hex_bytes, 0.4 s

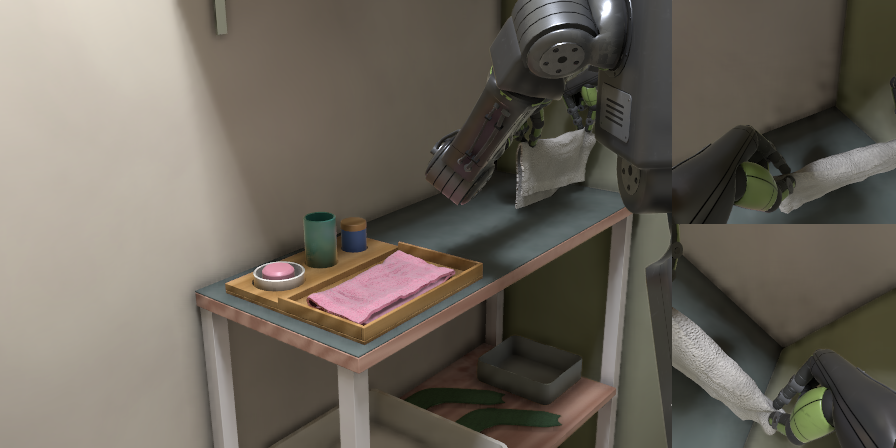R 507 392 1729, 12 99 12, -70 0 71, 1, tips 14 28 125, 18 45 123, 7 45 63, -10 43 56, -22 42 51. L 370 392 1596, 30 91 29, 71 -1 -70, 0, tips 16 -43 123, 16 -59 124, 7 -44 63, -10 -42 56, -22 -42 51. Base. Camera 544, -1 33 95, 100 4 0

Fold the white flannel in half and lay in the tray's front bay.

7EC7FC73E800800800FFF8008008008008008008008008008008008008008008008547F9750800800800FFF800800800800800800800800800800800800800800800800800800
